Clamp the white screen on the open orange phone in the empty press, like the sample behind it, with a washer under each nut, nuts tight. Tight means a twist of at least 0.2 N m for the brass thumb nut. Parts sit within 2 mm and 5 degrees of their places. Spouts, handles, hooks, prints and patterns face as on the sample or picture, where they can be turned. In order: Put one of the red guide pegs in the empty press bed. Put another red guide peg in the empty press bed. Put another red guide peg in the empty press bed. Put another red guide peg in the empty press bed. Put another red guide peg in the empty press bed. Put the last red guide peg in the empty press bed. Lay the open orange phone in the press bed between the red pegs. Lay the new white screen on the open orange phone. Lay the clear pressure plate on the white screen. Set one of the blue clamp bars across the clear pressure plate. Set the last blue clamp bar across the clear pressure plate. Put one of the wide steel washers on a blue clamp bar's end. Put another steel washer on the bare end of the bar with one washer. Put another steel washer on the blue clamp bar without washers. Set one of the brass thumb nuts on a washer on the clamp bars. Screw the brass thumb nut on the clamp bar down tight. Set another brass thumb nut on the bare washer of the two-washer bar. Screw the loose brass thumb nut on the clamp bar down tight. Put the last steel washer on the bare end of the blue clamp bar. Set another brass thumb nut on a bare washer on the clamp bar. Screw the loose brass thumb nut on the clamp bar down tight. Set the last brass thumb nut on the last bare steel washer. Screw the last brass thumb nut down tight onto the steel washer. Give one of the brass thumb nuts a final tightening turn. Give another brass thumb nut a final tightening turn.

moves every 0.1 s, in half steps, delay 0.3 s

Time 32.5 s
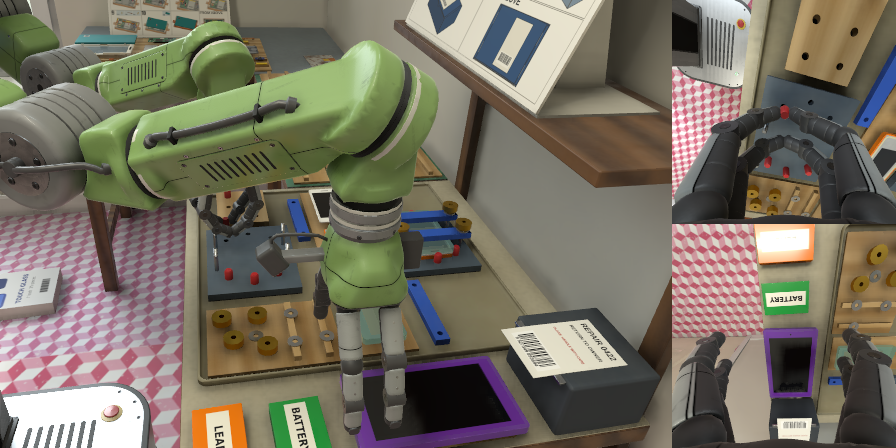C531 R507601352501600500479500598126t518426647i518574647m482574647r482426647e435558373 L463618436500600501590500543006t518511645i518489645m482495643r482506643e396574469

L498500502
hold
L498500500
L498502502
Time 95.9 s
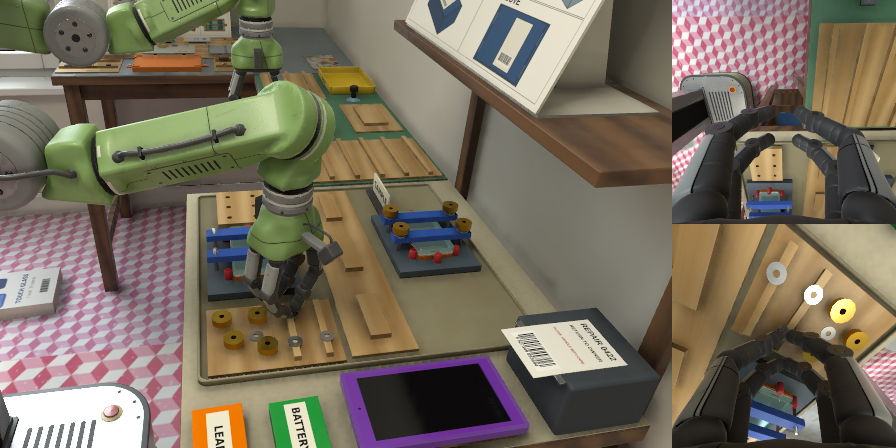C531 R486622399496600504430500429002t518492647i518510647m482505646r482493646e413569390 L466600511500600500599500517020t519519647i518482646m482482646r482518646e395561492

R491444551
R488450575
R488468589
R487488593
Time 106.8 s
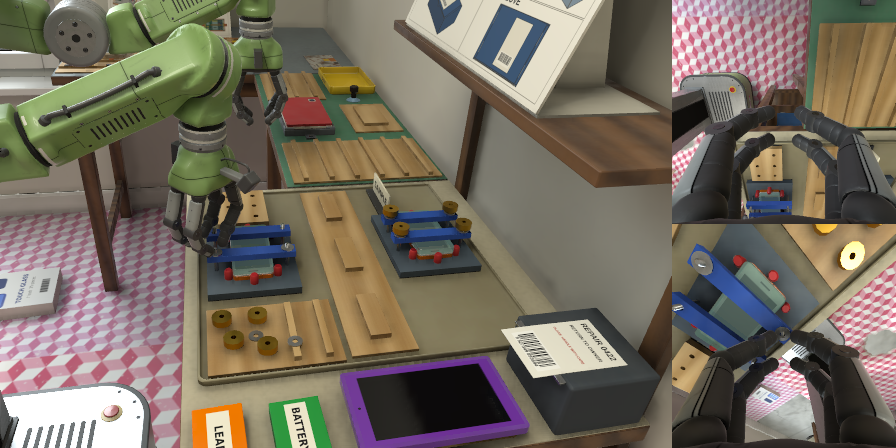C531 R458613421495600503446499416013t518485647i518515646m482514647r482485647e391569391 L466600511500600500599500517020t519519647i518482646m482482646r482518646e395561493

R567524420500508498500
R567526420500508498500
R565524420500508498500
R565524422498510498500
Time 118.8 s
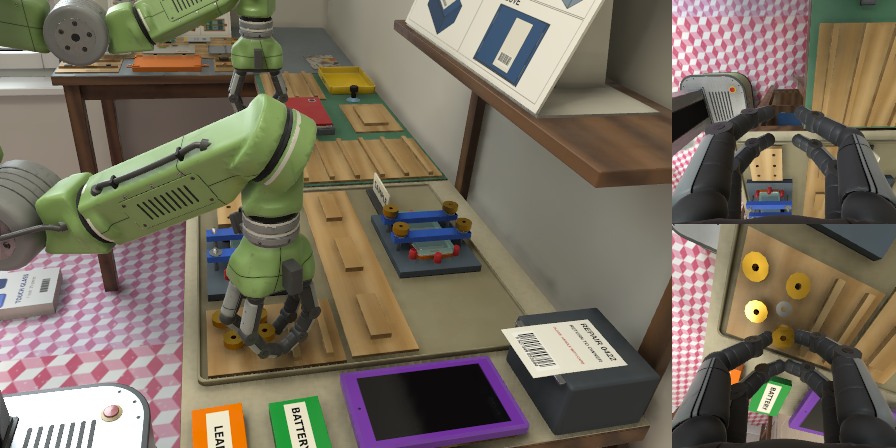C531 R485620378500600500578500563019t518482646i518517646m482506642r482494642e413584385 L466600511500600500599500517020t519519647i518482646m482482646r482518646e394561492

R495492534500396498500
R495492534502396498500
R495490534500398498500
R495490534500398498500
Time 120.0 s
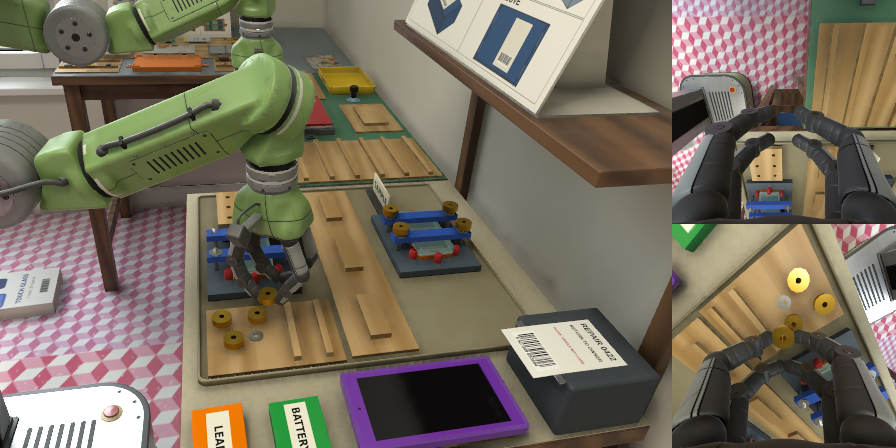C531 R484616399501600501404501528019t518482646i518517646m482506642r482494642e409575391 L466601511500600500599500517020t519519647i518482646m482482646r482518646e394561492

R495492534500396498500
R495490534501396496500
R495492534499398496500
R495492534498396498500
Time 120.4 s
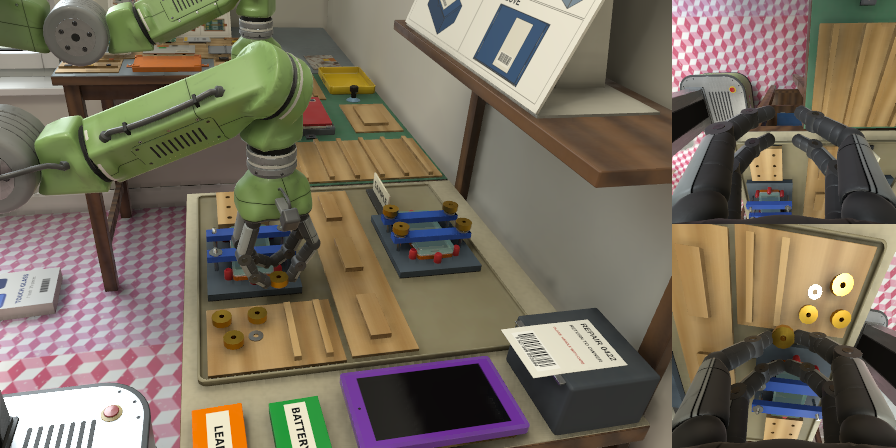C531 R483614406501600501411502455019t518482646i518517646m482506642r482494642e409571392 L466601511500600500599500517020t519519647i518482646m482482646r482518646e394561492

R495492534498396498500
R496490532498398498500
R496492532500400498500
R496494530501404496500
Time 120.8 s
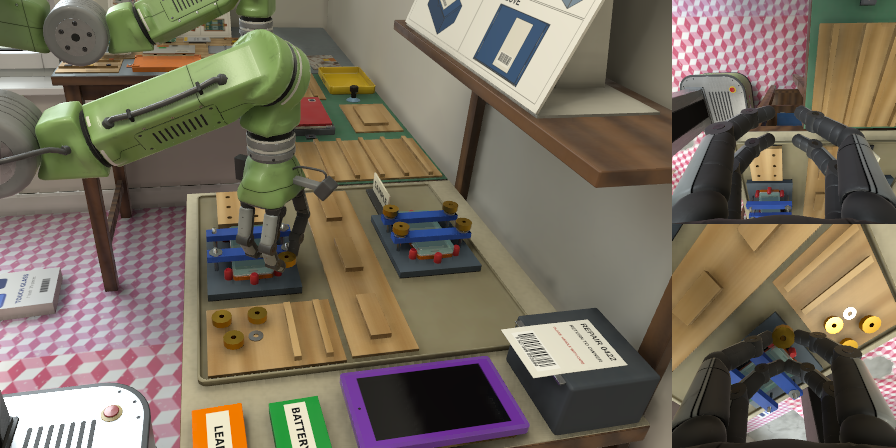C531 R483613413502600502464502407019t518482646i518517646m482506642r482494642e408567394 L466600511500600500599500517020t519519647i518482646m482482646r482518646e394561492

R497500524500426498500
R498504514498454498500e499482504 Le502502500
R499504506500480498500
hold
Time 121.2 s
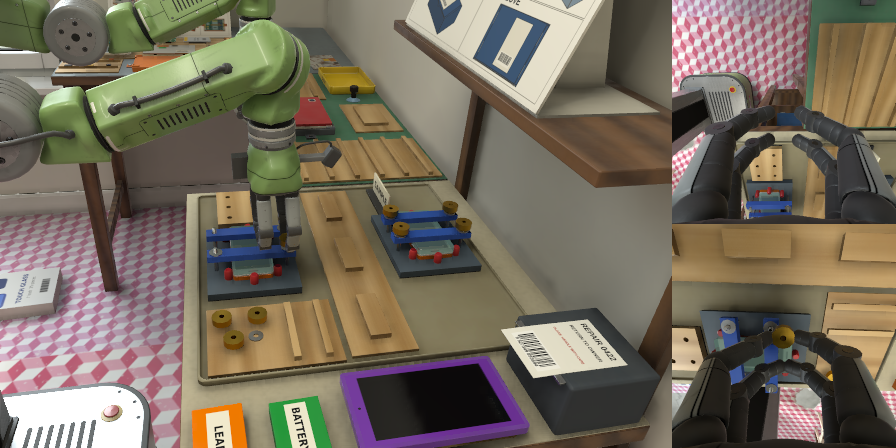C531 R482611420502600502534501406019t518482646i518517646m482506642r482494642e408563396 L466601511500600500599500517020t519519647i518482646m482482646r482518646e394561492

hold
R498498498500500500500
hold
hold
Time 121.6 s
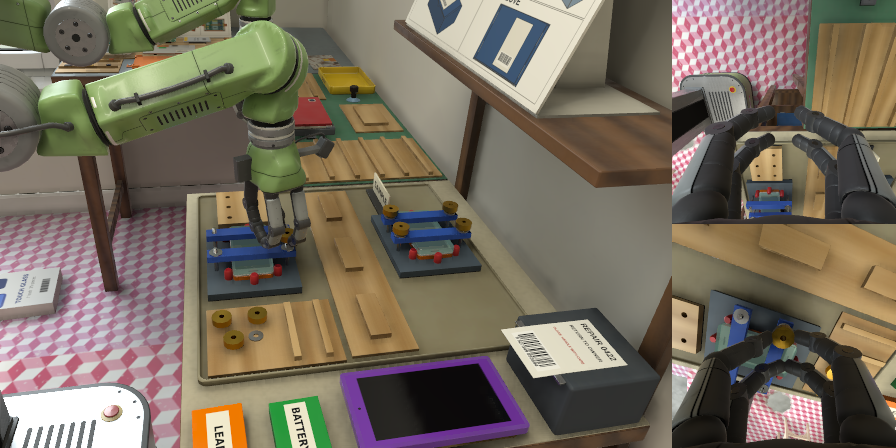C531 R482612422503600502553501415019t518482646i518517646m482506642r482494642e408561396 L466601511500600500599500517020t519519647i518482646m482482646r482518646e394561492

R498500500
hold
R498500500
R500502500
R500506500
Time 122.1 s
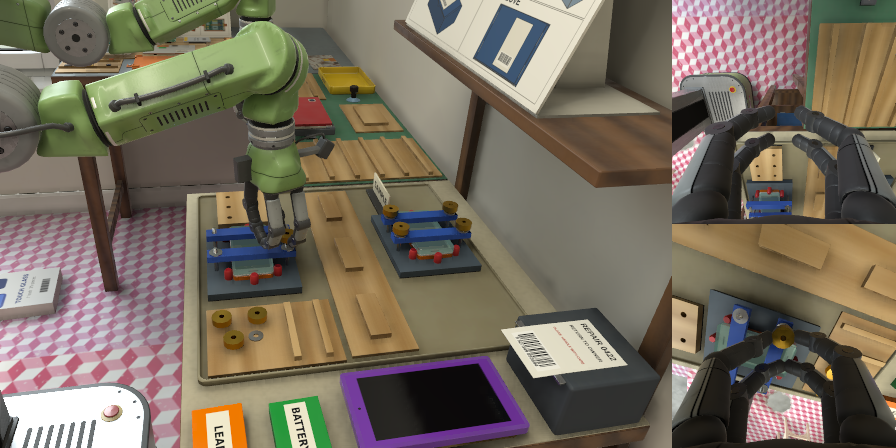C531 R482612422502600502553501415019t518482646i518517646m482506642r482494642e408561396 L466601511500600500599500517020t519519647i518482646m482482646r482518646e394561492

R498508500
hold
hold
hold
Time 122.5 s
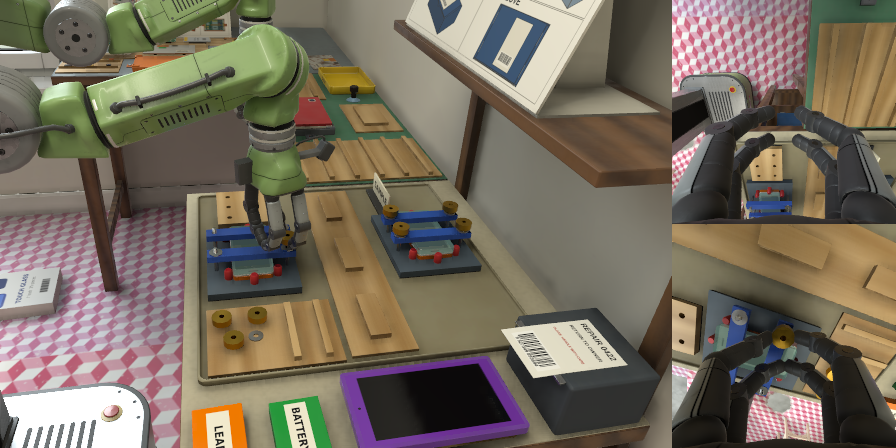C531 R482614422502600502553501415019t518482646i518517646m482506642r482494642e408562396 L466601511500600500599500517020t519519647i518482646m482482646r482518646e394561492

R498498502500508500500
R495498503500520500500
R495498505500536500500
R495498507500546500500
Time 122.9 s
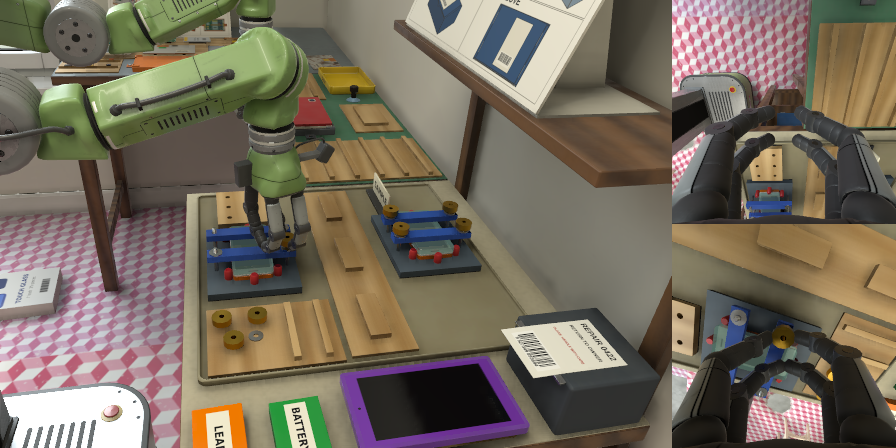C531 R482614422502600502553501415019t518482646i518517646m482506642r482494642e408562396 L466600511500600500599500517020t519519647i518482646m482482646r482518646e394561492

R495498505500540500500
R497498504500528500500t500510497i500485494m500494498r500505498
R498498502499516504500t500503499i500495498m500498499r500502499
R496496501497506506500t500499500i500501500m500501500r500499500
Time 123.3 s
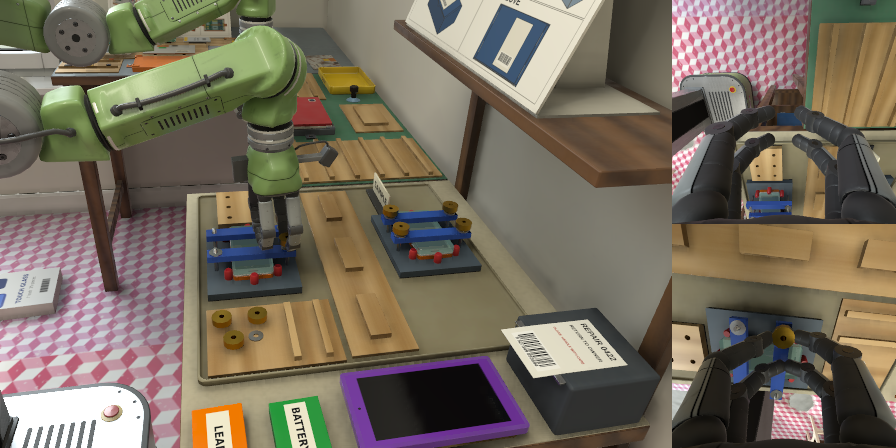C531 R482614423503600501529501404019t518482646i518517646m482506642r482494642e408563396 L466600511500600500599500517020t519519647i518482646m482482646r482518646e394561492

R492496499i500501500r500499500
R488498496t500499500i500501500m500501500r500499500
R480500495
R475498495
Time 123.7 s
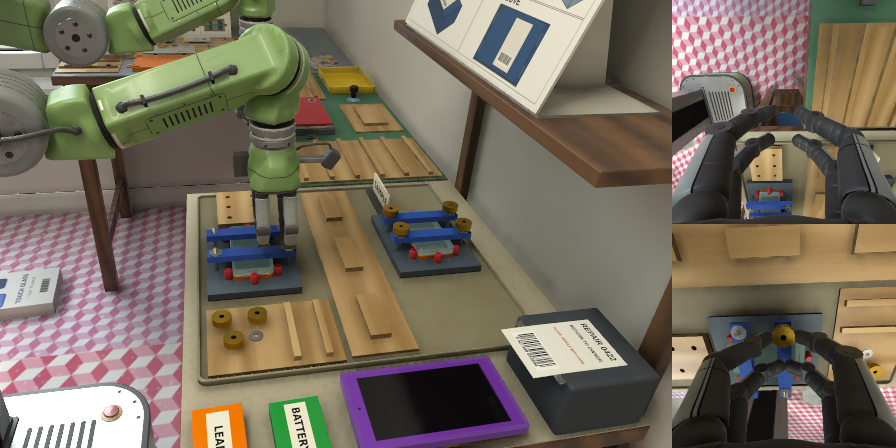C531 R481614424500600500519500402022t518481646i518519647m482507642r482493642e409563397 L466601511500600500599500517020t519519647i518482646m482482646r482518646e394561492

R475498495m500503501r500497501
R478500495t500501500m500507502r500492502
Rm500509503r500490503
R494498499t501500500m500508503r500492503
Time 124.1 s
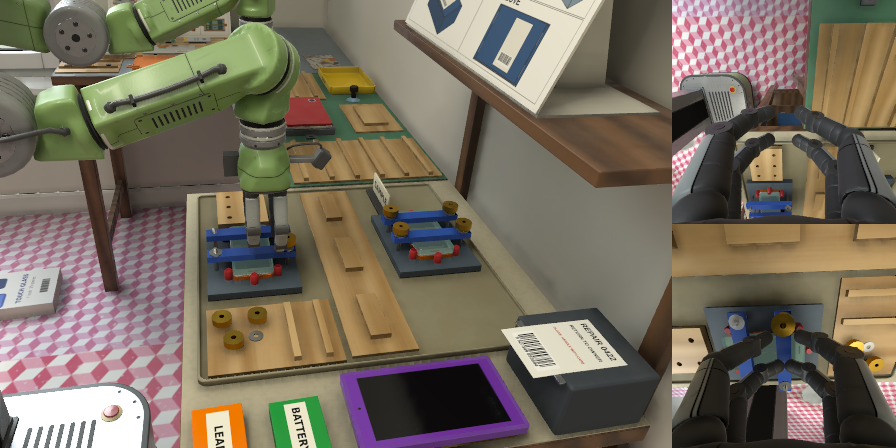C531 R478613423501600500520500402023t518480646i518519647m482508643r482492643e406563396 L466600511500600500599500517020t519519647i518482646m482482646r482518646e394561492

Rr500494502
Rm500503501
hold
hold
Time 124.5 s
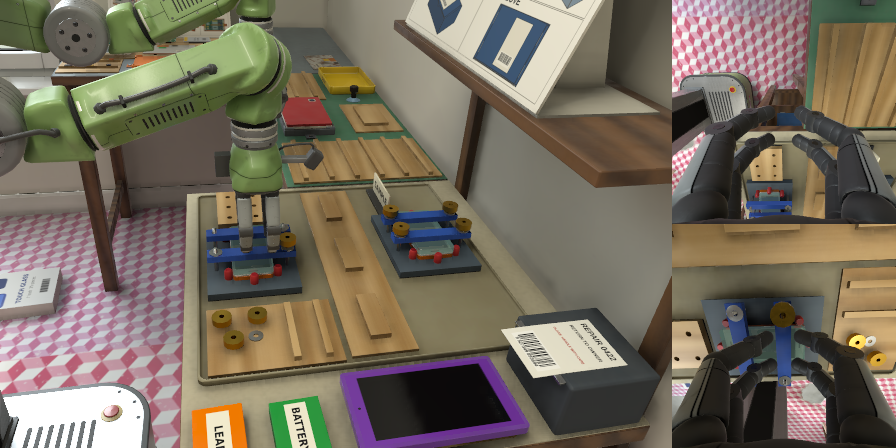C531 R476613422500600500520500402022t518481646i518519647m482517646r482483646e404563395 L466601511500600500599500517020t519519647i518482646m482482646r482518646e395561492

hold
Rm500501500
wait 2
R543500494
R586500493
R605498514
R590498532500500500500t500505499
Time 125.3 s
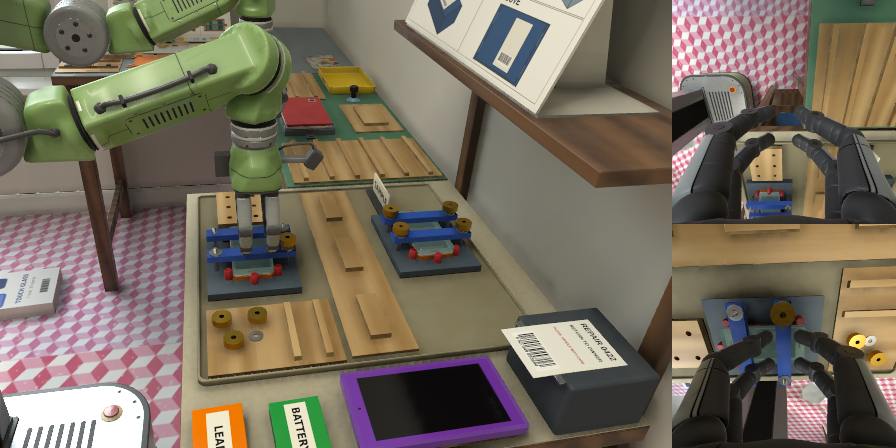C531 R476614422500600500520500402023t519481646i518519647m482520646r482481646e407563396 L466600511500600500599500517020t519519647i518482646m482482646r482518646e395561492

R520496533
R441498516
R395498486r500501500
R402498464m500494499
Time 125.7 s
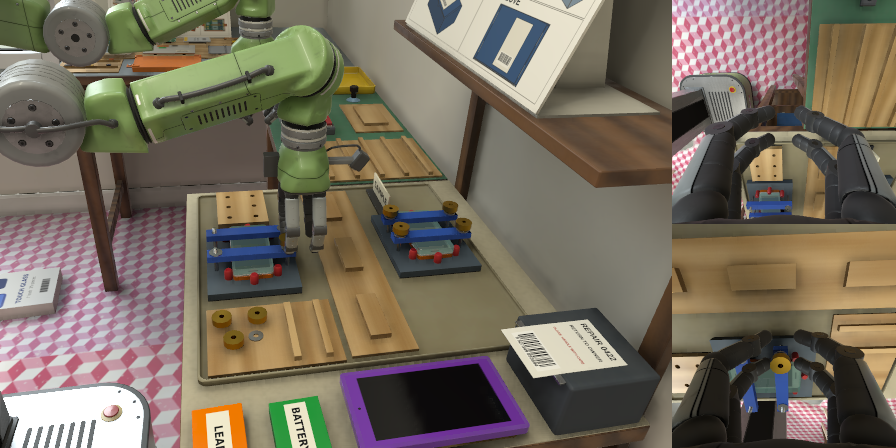C531 R493614425499600500520500402023t519480646i518519647m482520646r482478647e421560401 L466601511500600500599500517020t519519647i518482646m482482646r482518646e395561493

R477498465
R557502482m500499500
R603502514i500499500
R594502533
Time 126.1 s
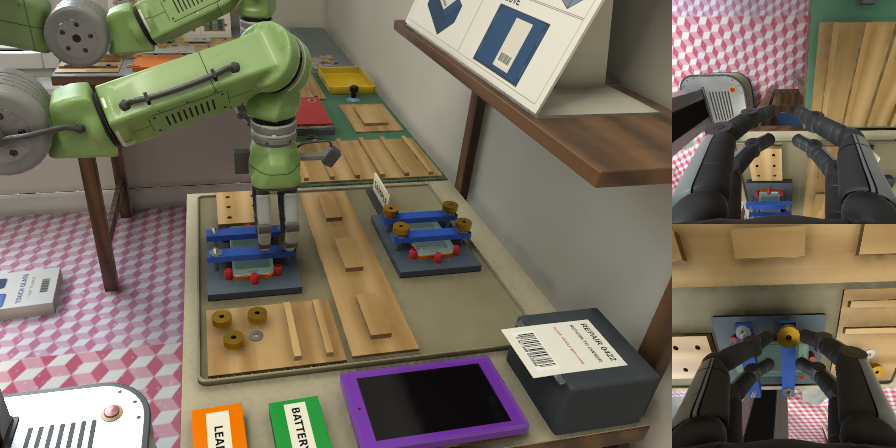C531 R479613424500600500520500402026t518481646i518523647m482521646r482480646e408563397 L466600511500600500599500517020t519519647i518482646m482482646r482518646e394561492

R520498533
R437498516
R393496485
R400496464m500494499
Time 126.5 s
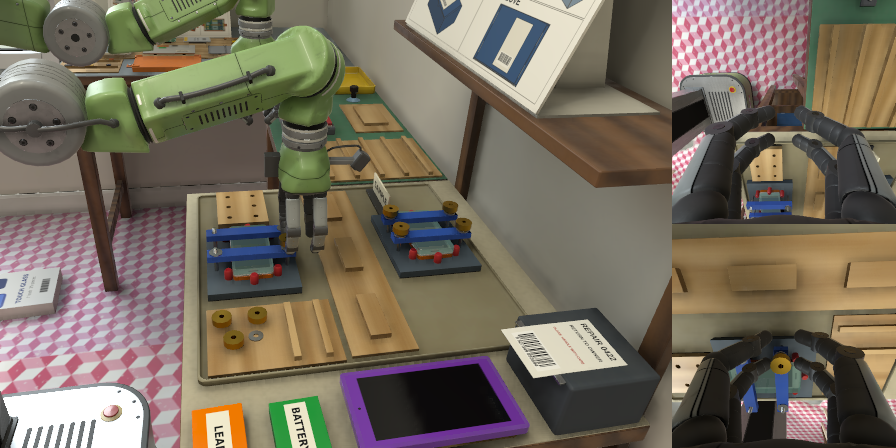C531 R493614426499600500520500402024t518480647i518520647m482520646r482478647e421560401 L466601511500600500599500517020t519519647i518482646m482482646r482518646e395561493

R477498465
R559504482
R605504514
R596502533
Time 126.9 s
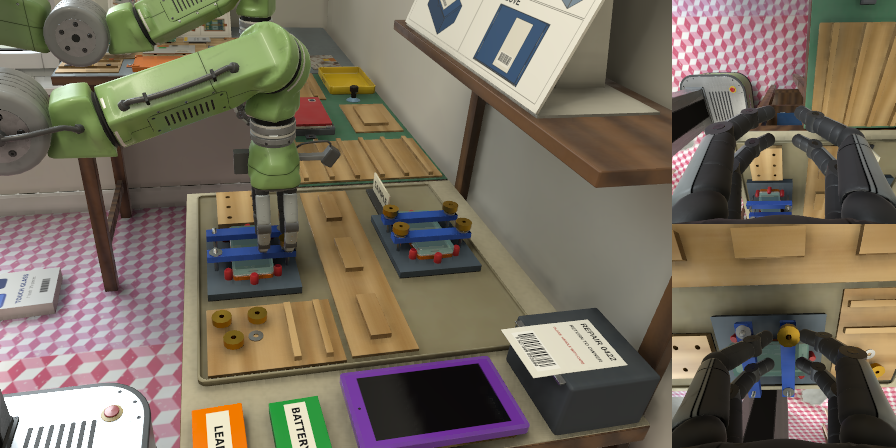C531 R479613424500600500520500402026t518480647i518523648m482521647r482480647e407563397 L466600511501600500599499517020t519519647i518482646m482482646r482518646e394561492

R520498533
R435496515
R391496485
R402496464
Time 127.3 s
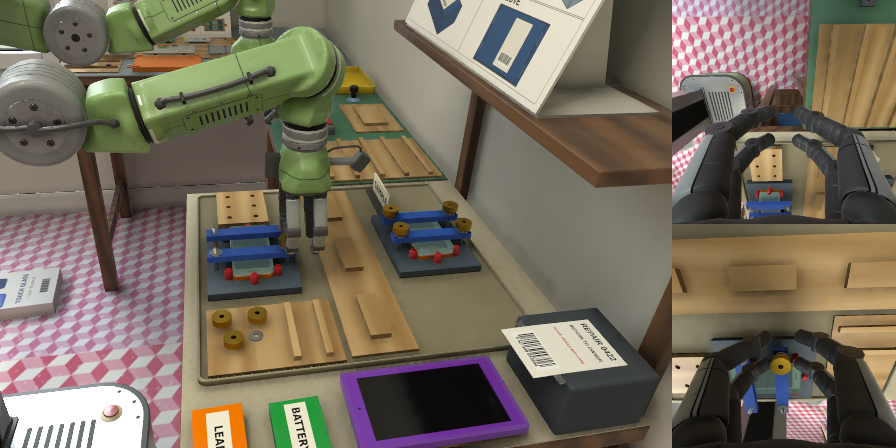C531 R494614426499600500520500402024t518480647i518520647m482520647r482478647e422560401 L466601511500600500599500517020t519519647i518482646m482482646r482518646e395561493

R479500465
R561504482
R603504514
R594502533
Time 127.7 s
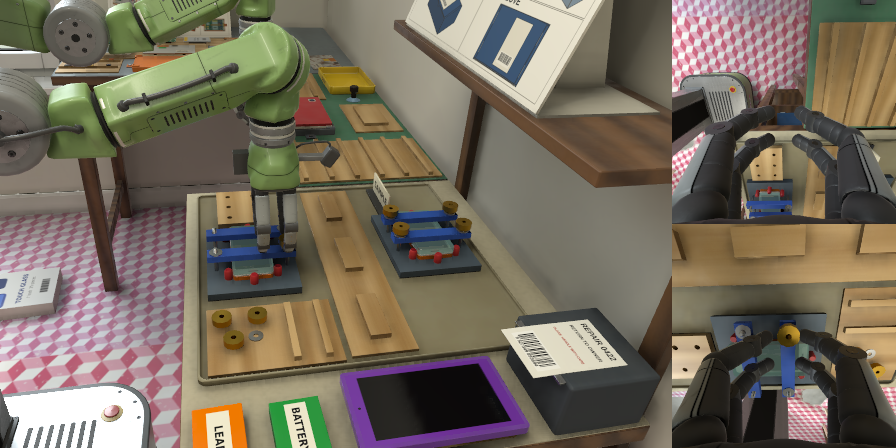C531 R479614424500600500520500402026t518480647i518523648m482520647r482480647e407563397 L466600511501600500599499517020t519519647i518482646m482482646r482518646e394561492

R520498533
R437496516
R393496485
R400496464
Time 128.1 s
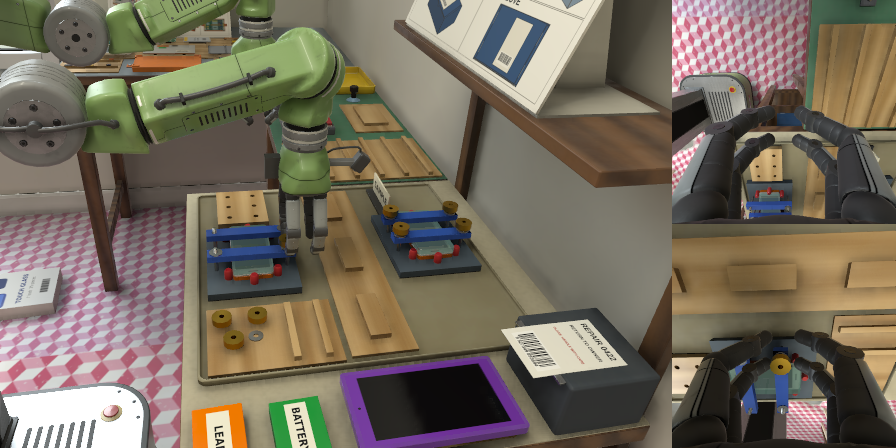C531 R493615426499600500520500402024t518480647i518520647m482520647r482478647e421560401 L466601511500600500599500517020t519519647i518482646m482482646r482518646e395561493

R477500465
R559504482
R603504514
R596502533
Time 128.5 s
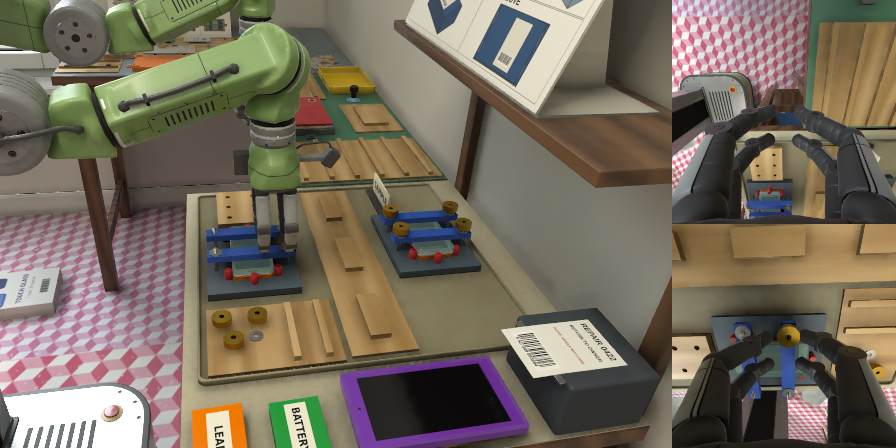C531 R479614424500600500520500402026t518480647i518523648m482520647r482480647e407563397 L466600511501600500599499517020t519519647i518482646m482482646r482518646e394561492

R520498533
R437496516
R393496485
R394496465
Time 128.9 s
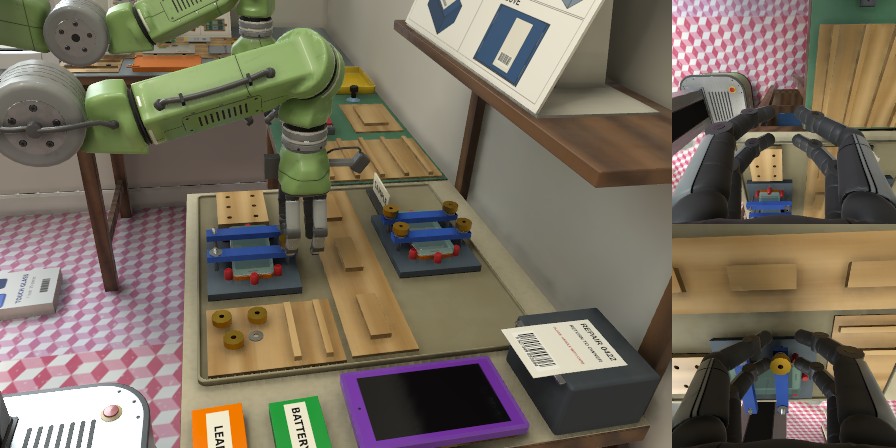C531 R493615425499600500520500402024t518480647i518520647m482520647r482478647e421560401 L466601511500600500599500517020t519519647i518482646m482482646r482518646e395561493

R433498471e445518476
Ri500497499
hold
hold
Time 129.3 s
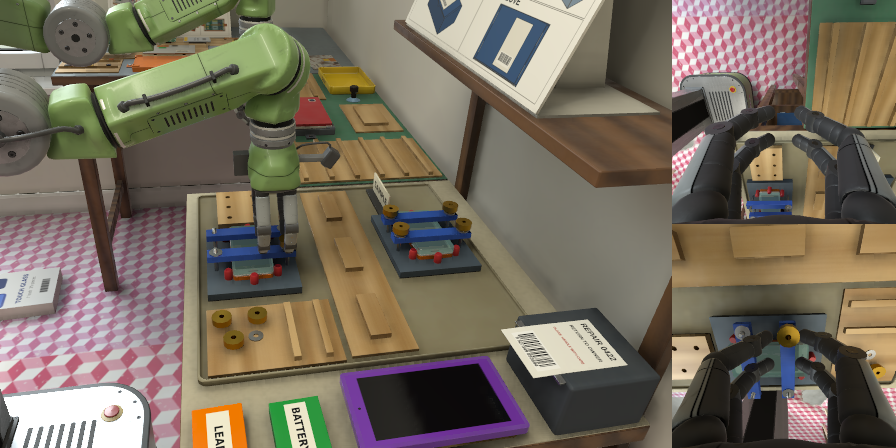C531 R478614424500600500520500402026t518480647i518522648m482520647r482480647e407563397 L466600511501600500599499517020t519519647i518482646m482482646r482518646e394561492

hold
hold
R492496497
R492498497
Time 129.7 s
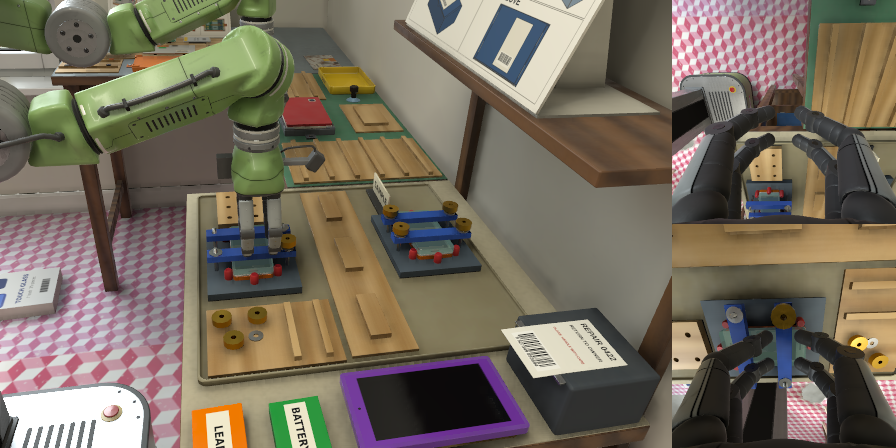C531 R476614423499600500520500402023t518480647i518520647m482520647r482480647e405565396 L467601511500600500599500517020t519519647i518482646m482482646r482518646e395561493

hold
hold
hold
hold
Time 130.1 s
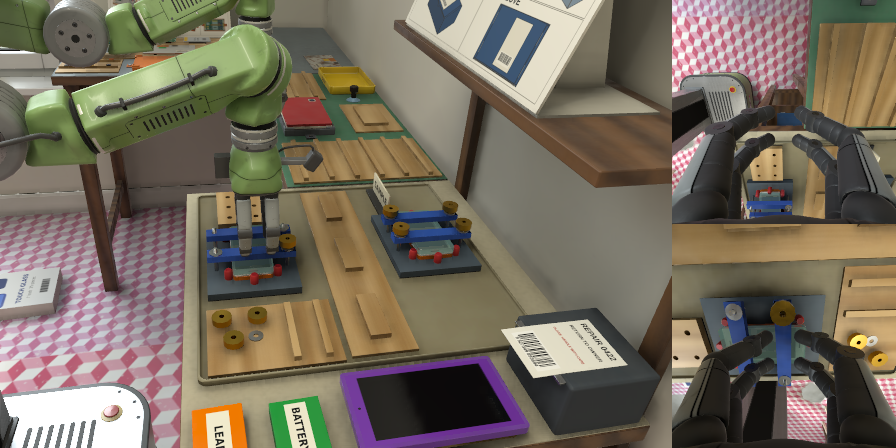C531 R475614422500600500520500402023t518480647i518520647m482520647r482480647e404565395 L466600511500600500599500517020t519519647i518482646m482482646r482518646e395561492

R541498495
R585498495
R607498515
R593498531
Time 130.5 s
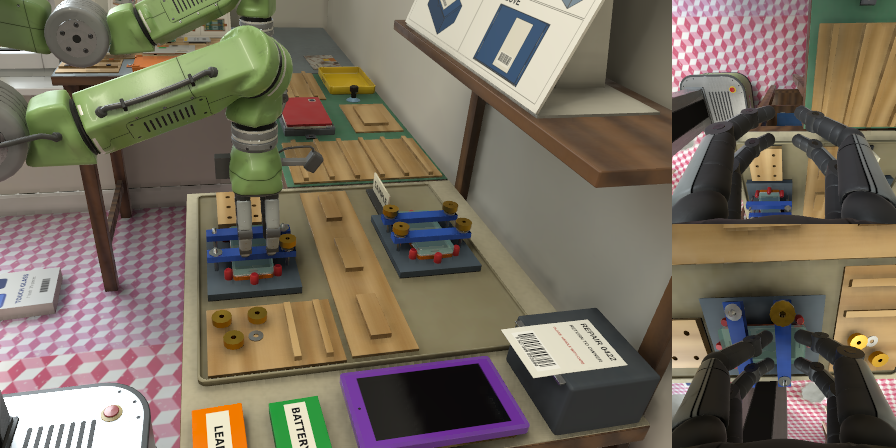C531 R476614422499600500520500402023t518480647i518520647m482520647r482480647e407564396 L466601511500600500599500517020t519519647i518482646m482482646r482518646e395561493

R518498531
R440498514
R395498484
R404496465
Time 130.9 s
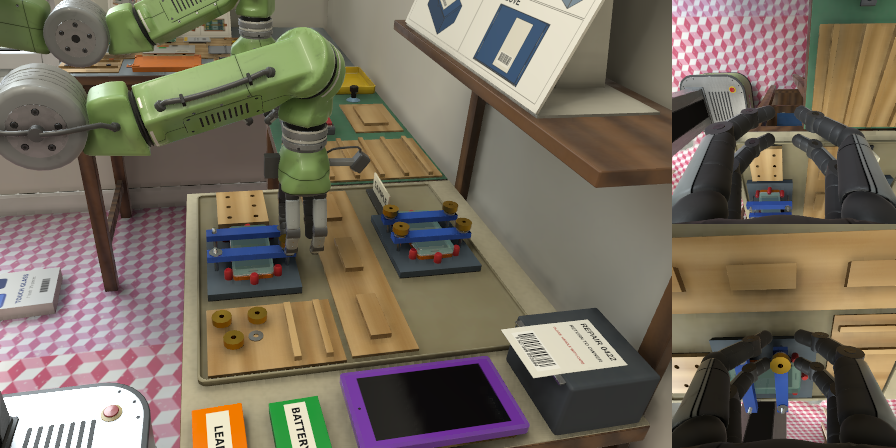C531 R493614425498600500520500402023t518480647i518520647m482520647r482478647e422561401 L466601511500600500599500517020t519519647i518482646m482482646r482518646e395561493

R476498468
R558502486
R603502514
R595502531
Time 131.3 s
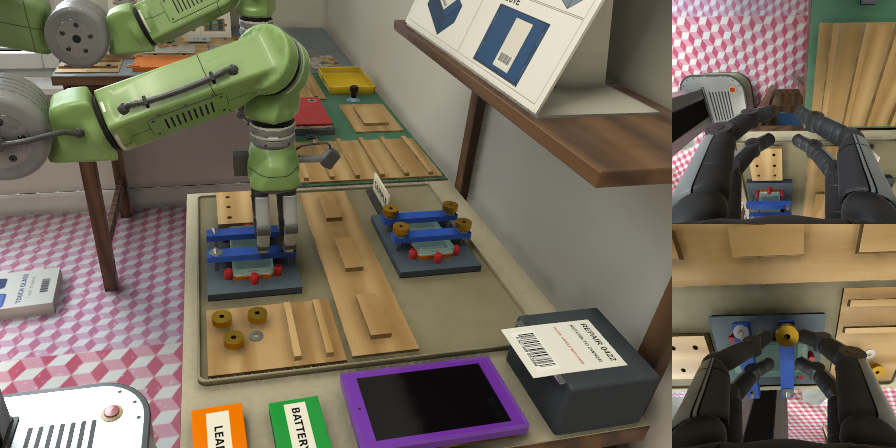C531 R479614424500600500520500402025t518480647i518522647m482520647r482480647e407564397 L466600511500600500599500517020t519519647i518482646m482482646r482518646e394561492

R518500531
R438496514
R393496483
R402496466
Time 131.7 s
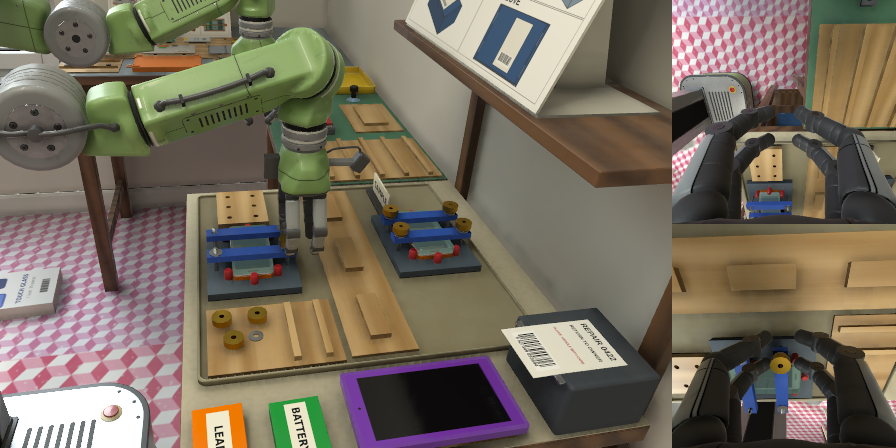C531 R493615425499600500520500402024t518480647i518520647m482520647r482478647e421561400 L466601511500600500599500517020t519519647i518482646m482482646r482518646e395561493

R478500469
R558502486
R603502514
R595502531
